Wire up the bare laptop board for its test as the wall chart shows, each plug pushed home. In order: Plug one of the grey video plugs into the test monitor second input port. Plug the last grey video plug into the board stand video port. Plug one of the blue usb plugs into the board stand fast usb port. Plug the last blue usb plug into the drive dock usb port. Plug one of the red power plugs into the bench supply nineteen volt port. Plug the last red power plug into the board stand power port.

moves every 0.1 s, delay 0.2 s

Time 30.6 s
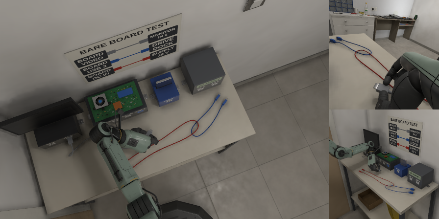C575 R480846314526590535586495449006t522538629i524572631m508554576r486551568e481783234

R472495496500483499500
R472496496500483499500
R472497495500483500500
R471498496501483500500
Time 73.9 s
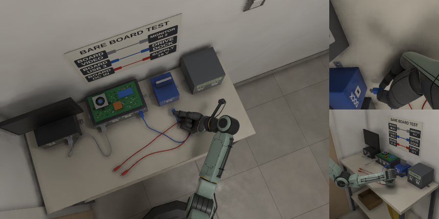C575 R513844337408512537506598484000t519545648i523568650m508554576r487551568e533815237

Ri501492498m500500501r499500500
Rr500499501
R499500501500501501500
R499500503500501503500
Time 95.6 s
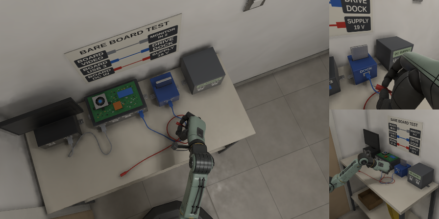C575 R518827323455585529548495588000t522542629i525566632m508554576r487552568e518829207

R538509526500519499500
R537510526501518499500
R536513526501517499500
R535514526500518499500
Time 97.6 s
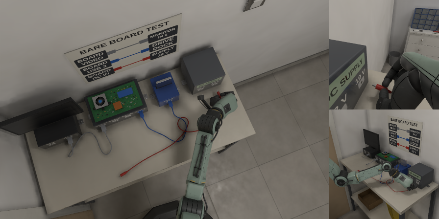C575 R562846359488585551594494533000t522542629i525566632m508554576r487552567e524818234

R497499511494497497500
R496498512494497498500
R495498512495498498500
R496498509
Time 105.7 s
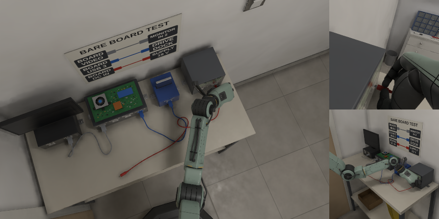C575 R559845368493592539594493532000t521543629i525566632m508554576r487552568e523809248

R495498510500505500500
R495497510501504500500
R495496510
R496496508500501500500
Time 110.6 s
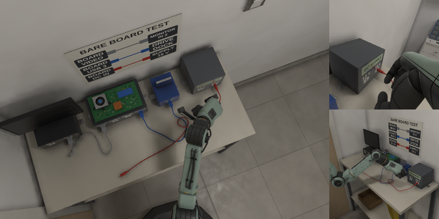C575 R538828343479590537579493560012t522535629i523578630m508552589r487549579e519822227

R462500467500479502500
R461501468500478502500
R461502468500478503500
R462504468500479503500
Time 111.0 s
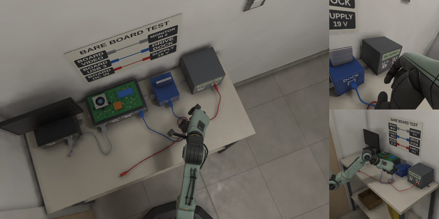C575 R520827328468590530557494582012t522535629i523578630m508552589r487549579e517827214

R462506468500479503500
R462508469500479503500
R462509469500479502500
R462510469499479502500
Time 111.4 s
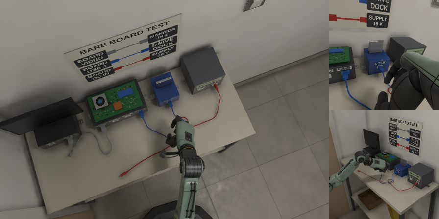C575 R503829313458589518529494596012t522535629i523578630m508552589r487549579e515830203

R462511469499479503500
R462513469499479503500
R462514470499480502500
R462515470499480502500
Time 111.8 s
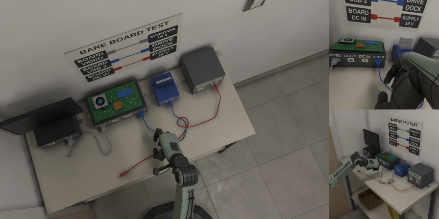C575 R487833298452588504498494600012t522535629i523578630m508552589r487549579e514831194

R462517470499480503500
R463518471499481503500
R468517475498483502500
R473515479498485501500
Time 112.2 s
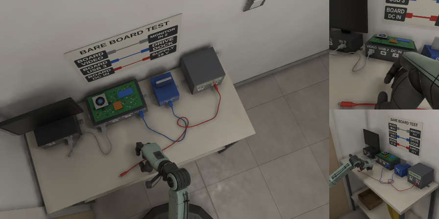C575 R470840284451587489469495595012t522535629i523578630m508552589r487549579e513832187

R480512485499489501500
R487508490500494502500
R494504495500497501500
hold
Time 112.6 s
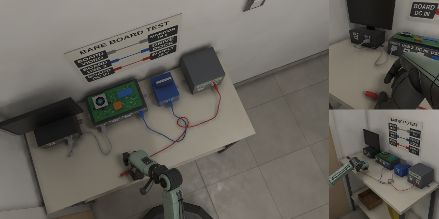C575 R460846275454586478451496587012t522535629i523578630m508552589r487549579e513832184

hold
R497504499
R494507497499501500500
R492511494499502500500
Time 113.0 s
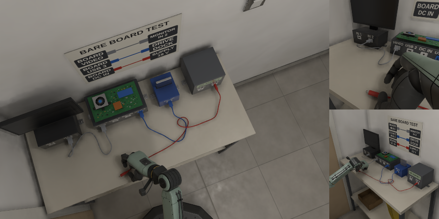C575 R459847275454586478450495586012t522535629i523578630m508552589r487549579e513832184

R492515494500502500500
R494515496
R496513497
R498509499
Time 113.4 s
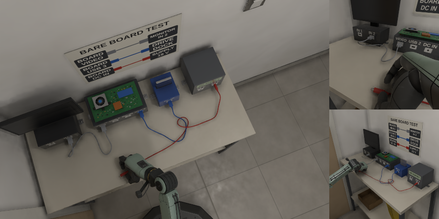C575 R455852272453586478451496587012t522535629i523578630m508552589r487549579e514832180

R499505500
hold
R500502500500501500500
hold
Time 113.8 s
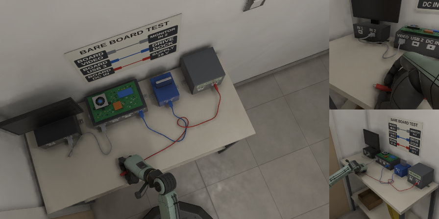C575 R454855272453585478452496587011t523535629i523578630m508552589r487549579e514832179

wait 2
Rt499501500i500499500
Rt499504500i500495500
hold
Ri500495500
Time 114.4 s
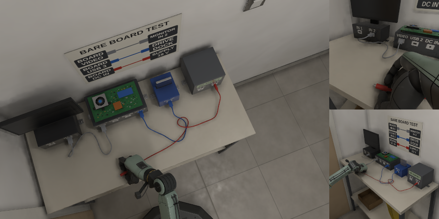C575 R455855272453585478452496588011t523535628i523578630m508552589r487549579e514832178

Rt499502500i500495500
Ri500495500
Rt499502500i500495500
Rt499502500i500495500
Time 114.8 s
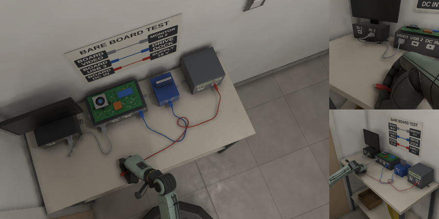C575 R454855272453585478452496588004t523539628i524571631m508552589r487549579e514832178

R500501500t500503501i501495500
Rt499499501i500499500
Rt500503499i501496498r500500499
Rt500507497i501493496m500500497r500500496
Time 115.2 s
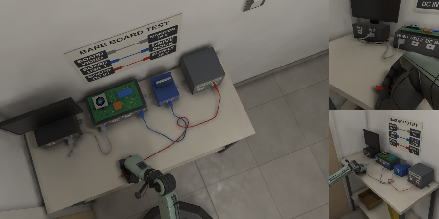C575 R454855272453585478452496588000t523540629i525566631m508552589r487549579e514832178

Rt501510496i502491495m500500496
Rm500500496r500500496
Rm500500496r500500497
Ri501491495m500500496r500500497
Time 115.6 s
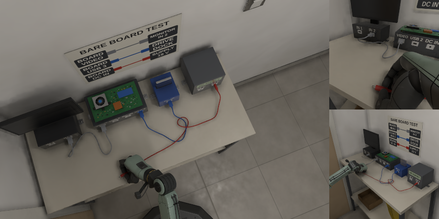C575 R455855272453585478452496588000t523541628i525565631m508552586r487549576e514832178

Rm500500496r500501497
Rt500511495i501490494m500500496r500501497
R500498500t501513494i503488493m500500496r500501497
R500495500t501514494r500501497
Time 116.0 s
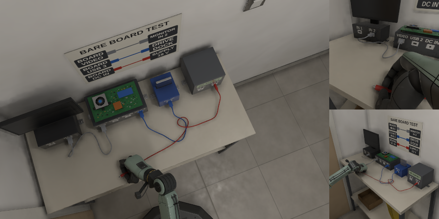C575 R455855272453585478452496588000t523541628i525565631m508552581r487549572e514832178

R500490502501502500500t501512495i501489494m500501498
R501485505501504500500t501509496i495492495m500501498r500501498
R502481509500508501500t503507496i495494496m500501498r500501499
R503479514500513501500t503507496i500492495m500501499
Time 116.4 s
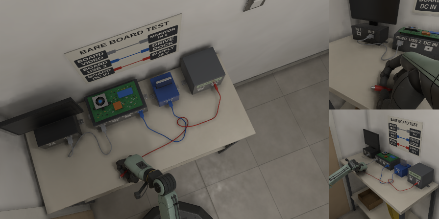C575 R455852273453586480454496589000t521542629i528565631m508553577r487551568e514832178

R505479518500518500500i501493496
R505480520500521500500t502508496i502492495
R505482521500522500500t502510496i502490495
R505484522501522500500t502511495i502489493
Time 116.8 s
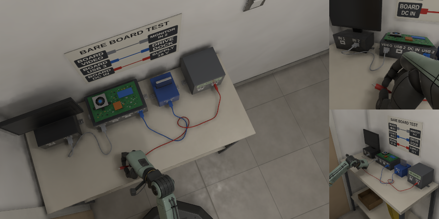C575 R456843280449585491475496597000t523542628i525565631m508554576r487551567e514832180

R505488521501522500500t502512495i501488493
R504490520501523500500t502514493i500487491
R504492520501523500500
R504494519500522500500
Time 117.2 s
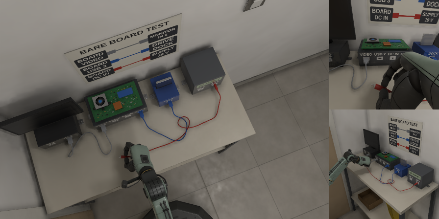C575 R458837290448585509509495599000t523542629i526565631m508554576r487551567e514832182

R504497518500522499500
R503499519501523499500
R503502518501523500500
R503503518500522500500t504514493i498486491
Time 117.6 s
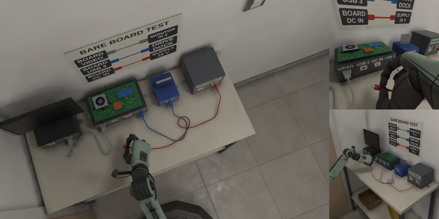C575 R460834299454585526543495590000t522542629i530565631m508554576r487551567e512832188

R503506518500522499500
R503508517500523499500
R502510516500523500500i503488492
R502512516500522500500
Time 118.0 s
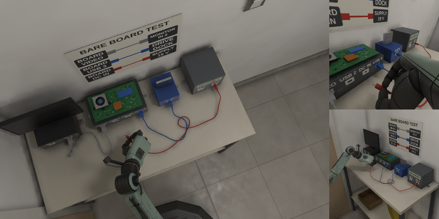C575 R462836308466585541571494570000t523542629i525565631m508554576r487551567e506831195

R502514517500520499500
R501514516500518499500
R500512514500514500500
R499509511500509500500
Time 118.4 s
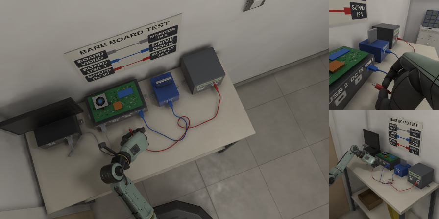C575 R464842316481585550590494544000t523542629i525565631m508554576r487551567e498829205

R499505507500505500500t503512494i502489493
R499502505t503511495i502490494
Rt502507497i501494496r500501499
Rt502506497
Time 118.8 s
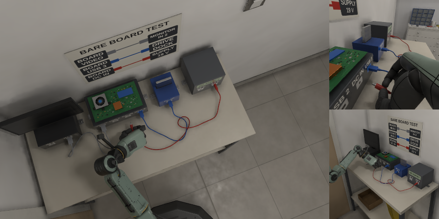C575 R464845320487584552595494532000t523542629i525565631m508554576r487551567e493826211

hold
Rr500500501
R500500500499500499500
R499500502498499499500
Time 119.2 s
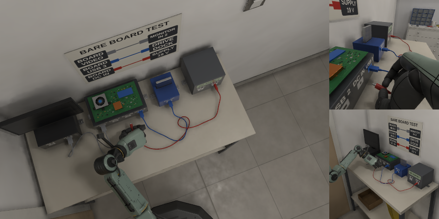C575 R464845321487584552594494532000t524541629i525565631m508554576r487552567e493826211

R498499504497498499500
R498499507494496498500
R498498509492495496500
R497498510491494496500
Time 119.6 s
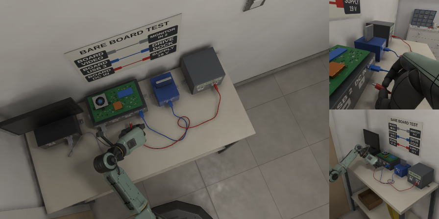C575 R463845321488586550594494534000t524541629i525565631m508554576r487552568e492825213

R496499511492494496500
R497499510494496498500
R497499508497498499500
R498499506499499499500
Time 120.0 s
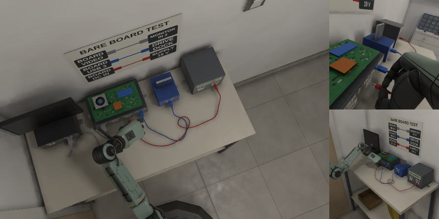C575 R462845326490593536590493543000t524541629i525565631m508554576r487552568e489822220

R498500505
R498500504
R498499503t501507497i501493496
Rt502508496i502491495
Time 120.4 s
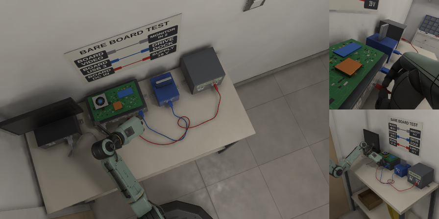C575 R461845328490594534589493544000t524541629i525566631m508554576r487552568e487820223

Rt502510496i502490495
Rt502511495i502489494
Rt502512495i502488493
Rt503516492i504484490r500499500
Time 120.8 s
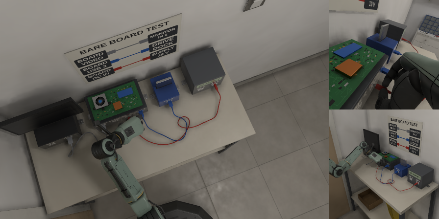C575 R461845328490593534589493544000t523542629i525566631m508554576r487552568e487820223

Rt504523487i505478484m500500501
Rt504524486
Rt504525485i506476483
Rm500500499
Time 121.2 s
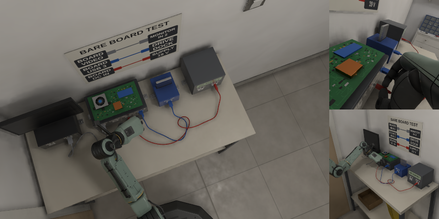C575 R461845328490593534589493544000t523542629i525566631m508554576r487551568e487820223

hold
R498500502
R497499503500501500500
R496499504500502500500
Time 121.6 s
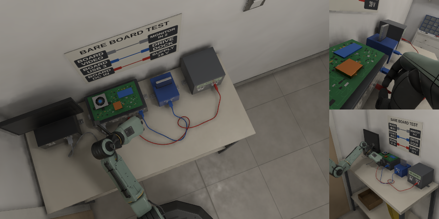C575 R461845328490593534589493544000t523542629i525566632m508554576r487551568e487820223

R495499505500504500500
R494498507500506501500
R494498509501506501500
R494498510501505500500
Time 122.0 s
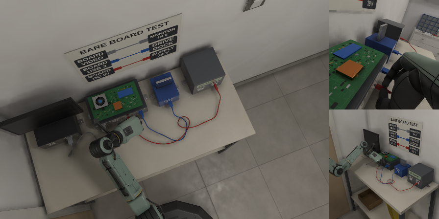C575 R461845329492594534591493540000t523542629i525566632m508554575r487551568e486819225

R495498509500503500500t504524485
R495496507
R495496507
R495496508501500500500
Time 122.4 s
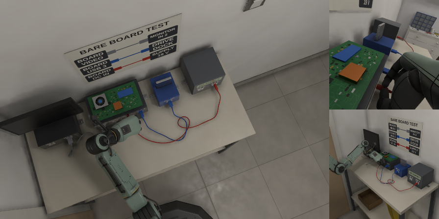C575 R460845330494594535594493534000t522543629i524566632m508554575r487551568e483817228

R496497508
R496498508
hold
hold
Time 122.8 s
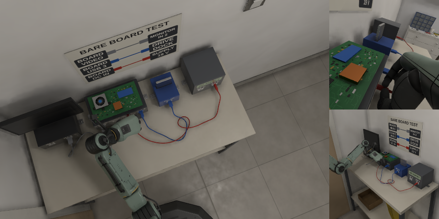C575 R460845331495594535594493534000t520543629i524566633m508554575r487551568e483816228

R496498506t505520488i505478484
R497499505t504516491i504482488r500501499
R499499503t503513493i503485490
R500500501t503511495i503487492
R500500501t503509495i502488493
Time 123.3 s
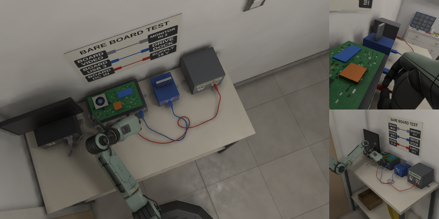C575 R460845331494594535594493534000t520543629i524566632m508554575r486552567e483817228

R500500501i500489493
Rt502508496i499490494
R500500500t502506497i500492495
Ri500493496
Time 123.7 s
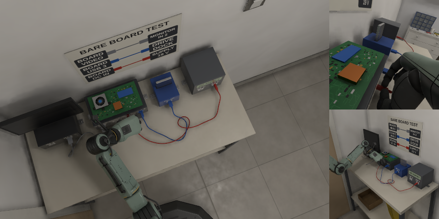C575 R460845330494593535594493534000t521542629i526566632m508554575r487552567e483817228

Rt502503498i501496497m500500501r500499501
Rt502503499i501497498
Rt500501500i500499500
Rt499500500i499500500m500500499r500501499
Rt500499500i500501500m500500499
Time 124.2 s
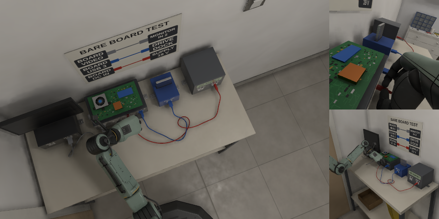C575 R460845330494593535594493534000t521542629i525566632m508554576r487552567e483817227

Rt500499500i500501500
Rt500499500i500502500
Rt500497500i499504500
Rt501492501i499508499m500499504r500498504
Rt501491502i499510499m500498508r500496507
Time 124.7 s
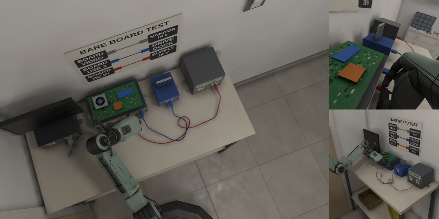C575 R460845330494593535594493534001t521540629i525567632m508554575r487553566e483817227

Rt501495500i499507499m500498509r500497509
Rt501500499m500500507r500498507
Rt501503499m500501506r500500506
hold
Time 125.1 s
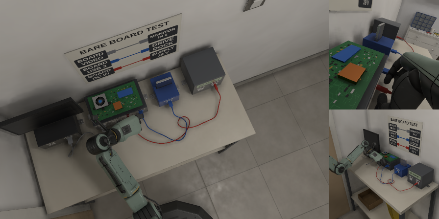C575 R460845330494593535594493534014t522532630i523578631m508552584r487549575e483817227

Rr500500502
Rm499500501
hold
Rm500500501
hold
R500497499
R501493497
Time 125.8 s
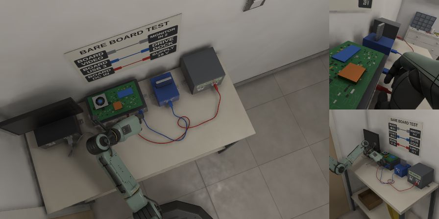C575 R460845330494593535594493534011t523535629i523578631m508553589r487548579e483817227

R503488494
R505483490
R510479484501500500500
R517478478502500501500
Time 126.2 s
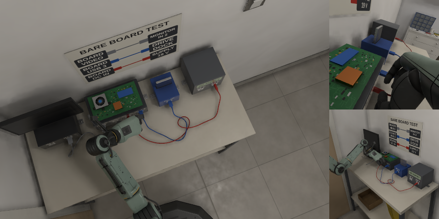C575 R461841328494593535594493534011t523535629i523578631m508553590r487548579e484818227

R524480473503500501500
R530483469504501501500
R533486467504501501500
R535488466504500501500
